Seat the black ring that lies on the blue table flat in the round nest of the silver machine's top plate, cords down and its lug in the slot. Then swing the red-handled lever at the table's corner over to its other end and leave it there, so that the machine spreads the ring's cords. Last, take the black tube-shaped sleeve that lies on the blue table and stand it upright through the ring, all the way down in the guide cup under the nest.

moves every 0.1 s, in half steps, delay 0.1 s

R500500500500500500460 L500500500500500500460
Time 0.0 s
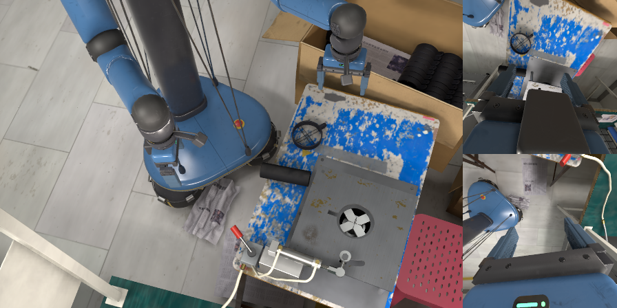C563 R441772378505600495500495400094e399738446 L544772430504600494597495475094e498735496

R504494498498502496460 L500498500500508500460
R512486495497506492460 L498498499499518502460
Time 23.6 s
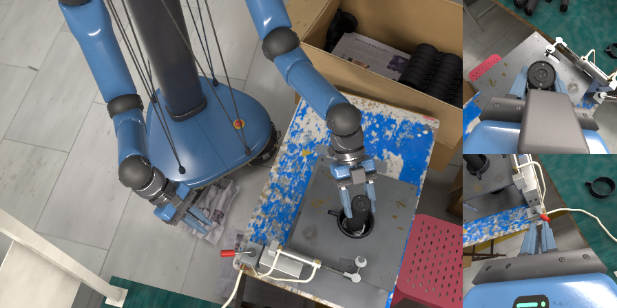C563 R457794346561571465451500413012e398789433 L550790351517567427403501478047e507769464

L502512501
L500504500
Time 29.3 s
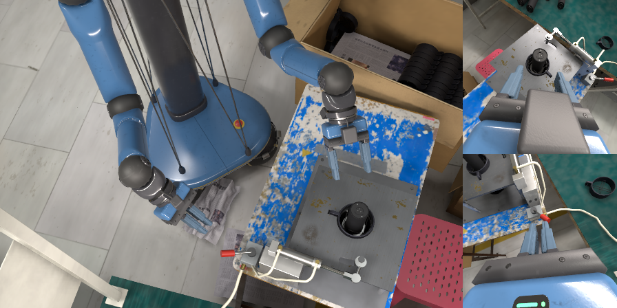C563 R457794346561571465451500413012e398789433 L546777371516567428402501478066e504778475

hold
hold
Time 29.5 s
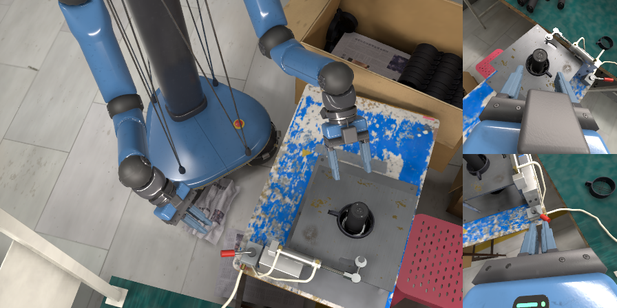C563 R457794346561571465451500413012e398789433 L546777371516567428402501478066e504778475

hold
hold
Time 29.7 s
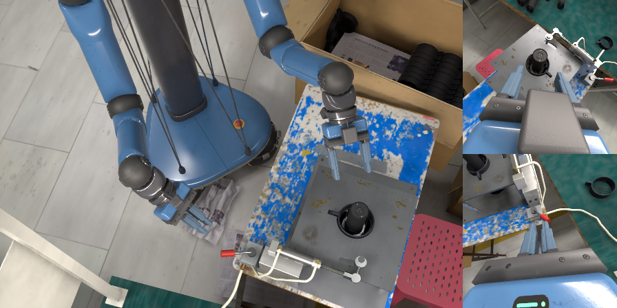C563 R457794346561571465451500413012e398789433 L546777371516567428402501478066e504778475

done
